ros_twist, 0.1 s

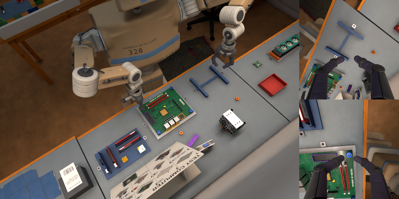R 282 -142 870, 0 -1 -100, -100 -6 0, 24, tips 0 -21 146, 0 20 147. L 310 330 991, 0 0 -100, 71 71 0, 24, tips 0 21 146, 0 -20 146. Base. Camera 794 -205 1866, -46 11 -88, 39 92 -8

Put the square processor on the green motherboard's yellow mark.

right_twist: {linear: {x: 0.000, y: 0.003, z: 0.013}, angular: {x: 0.00, y: 0.00, z: 0.00}}
right_gripper: {position: 0.024}
right_thumb: {thumb_x: 0.000, thumb_y: 0.000, thumb_z: 0.000}
right_index: {index_x: 0.000, index_y: 0.000, index_z: 0.000}
left_twist: {linear: {x: 0.000, y: 0.000, z: 0.000}, angular: {x: 0.00, y: 0.00, z: 0.00}}
left_gripper: {position: 0.024}
left_thumb: {thumb_x: 0.000, thumb_y: 0.000, thumb_z: 0.000}
left_index: {index_x: 0.000, index_y: 0.000, index_z: 0.000}
cmd_vel: {linear: {x: 0.000, y: 0.000}, angular: {z: 0.00}}
